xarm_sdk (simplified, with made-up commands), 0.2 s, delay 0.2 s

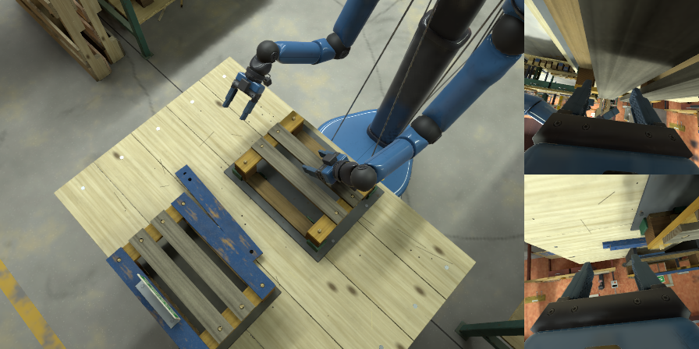R 629 -314 149, 78 8 -62, -9 100 0, 69. L 565 4 117, 0 -76 -66, 100 0 0, 69. Base. Camera 1083 278 1328, -27 -28 -92, -71 70 0
right.set_servo_cartesian([629.3, -313.7, 149.2, 179.7, 51.9, -174.8])
right.set_gripper_position(624)
left.set_servo_cartesian([565.0, 4.1, 116.8, -179.7, 49.0, 90.3])
left.set_gripper_position(625)
base.move(0.0, 0.0, 0.0)

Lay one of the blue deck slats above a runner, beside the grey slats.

right.set_servo_cartesian([629.4, -313.4, 149.2, 179.7, 51.9, -174.8])
left.set_servo_cartesian([565.0, 3.4, 150.6, -179.9, 49.1, 90.2])
